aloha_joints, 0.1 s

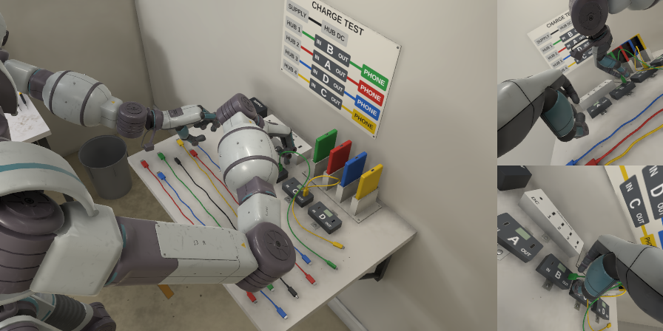R joints 63 15 -69 88 9 -95 54, 730 19 870, 0 -37 -93, 100 -1 0, 15, tips 20 33 153, 23 82 156, 9 54 93. L joints 34 65 -59 121 -29 -36 91, 612 230 898, 56 -15 -82, -79 22 -58, 13, tips 25 -34 134, 26 -82 135, 9 -55 93. Torso joints 543. Base. Camera 73 -696 1882, 41 55 -73, 80 -60 0
[0.597, 1.128, -1.025, 2.105, -0.510, -0.637, 1.586, 0.11, 0.025, -0.034, 0.134, 0.026, -0.082, 0.135, 0.009, -0.055, 0.093, 1.101, 0.260, -1.212, 1.536, 0.156, -1.654, 0.935, 0.13, 0.020, 0.033, 0.153, 0.023, 0.082, 0.156, 0.009, 0.054, 0.093, 0.543, 0.000, 0.000, 0.000]

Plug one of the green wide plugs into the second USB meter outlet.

[0.596, 1.128, -1.025, 2.105, -0.511, -0.637, 1.587, 0.11, 0.025, -0.035, 0.134, 0.025, -0.082, 0.135, 0.009, -0.055, 0.093, 1.101, 0.260, -1.211, 1.536, 0.157, -1.654, 0.935, 0.09, 0.021, 0.036, 0.153, 0.023, 0.080, 0.155, 0.009, 0.054, 0.093, 0.543, 0.000, 0.000, 0.000]
